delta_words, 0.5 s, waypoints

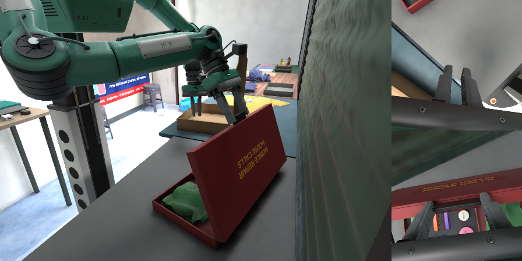R 112 197 553, 42 84 -33, -62 0 -79, 67. L 1 306 879, 5 95 -29, -99 0 -17, 14. Base. Camera 448, 0 40 92, 100 1 0

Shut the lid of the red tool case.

R left 77 down 65 away 60 tipnear 2 tipright 3 close 3 L right 0 B500500500
